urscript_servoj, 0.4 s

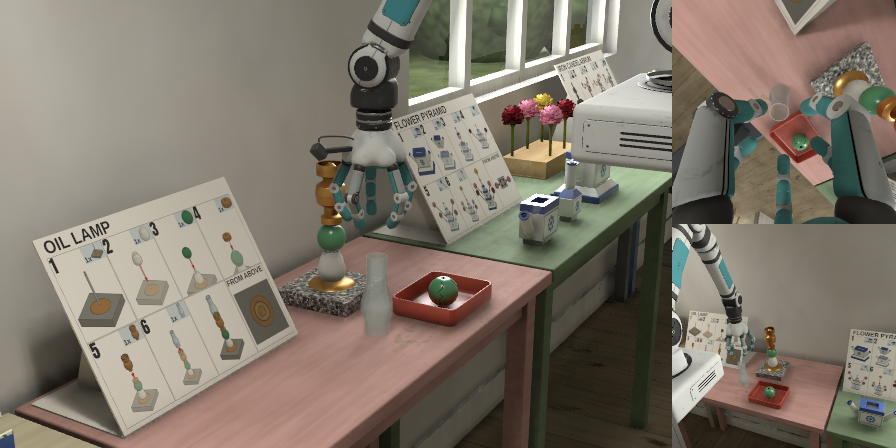R joints -10 40 111 0 28 101, 539 84 211, 0 0 -100, -3 -100 0, 72, tips 0 -44 146, 42 -14 147, 26 35 147, -26 35 147, -42 -14 146. Torso joints 891. Camera -245 1483 687, 50 -81 -29, -85 -52 -1
servoj([-0.1692, 0.7054, 1.9429, 0.0042, 0.4903, 1.7633])
rq_move(139)
set_thumb([0.000, -0.044, 0.146])
set_index([0.042, -0.014, 0.147])
set_middle([0.026, 0.035, 0.147])
set_ring([-0.026, 0.035, 0.147])
set_little([-0.042, -0.014, 0.146])
set_torso([0.891])

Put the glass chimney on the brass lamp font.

servoj([-0.1800, 0.7833, 1.9377, 0.0137, 0.4181, 1.7491])
set_thumb([0.000, -0.045, 0.146])
set_ring([-0.027, 0.036, 0.146])
